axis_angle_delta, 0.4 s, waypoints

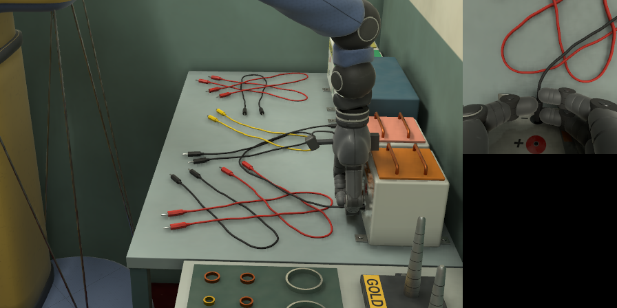R 782 -562 34, 5 0 -100, 0 100 0, 1, tips 0 -14 159, 15 7 160, -15 11 161. Base. Camera 604 -1704 682, -4 90 -43, 100 5 0

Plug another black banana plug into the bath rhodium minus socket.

position: -0.1 0.2 1.0; rotation: 0.19 -0.96 0.21 0.4; gripper: 2.3; thumb: 0.0 -0.9 0.0; index: 0.0 1.5 0.0; middle: 0.0 1.3 -0.1
base: 0.0 0.0 0.0
